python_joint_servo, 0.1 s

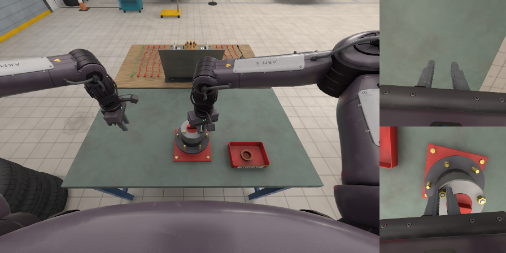R joints 103 20 -110 99 -73 10 152, 456 -51 182, -1 -1 -100, -29 96 0, 12. L joints 116 52 -126 103 -72 11 -127, 479 287 193, 0 0 -100, -100 -9 0, 30. Torso joints 786. Base. Head 0 55. Camera 128 1 686, 57 0 -82, 0 -100 0
right.servo_j([1.800, 0.340, -1.917, 1.724, -1.280, 0.177, 2.649])
right.gripper.move(0.012)
left.servo_j([2.017, 0.909, -2.200, 1.797, -1.248, 0.199, -2.218])
left.gripper.move(0.030)
torso.move(0.786)
base.move(0.000, 0.000, 0.000)
head.move(-0.001, 0.961)

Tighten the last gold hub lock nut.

right.servo_j([1.800, 0.337, -1.917, 1.721, -1.277, 0.175, 2.645])
right.gripper.move(0.000)
left.servo_j([2.016, 0.908, -2.201, 1.795, -1.247, 0.199, -2.219])
head.move(0.001, 0.962)
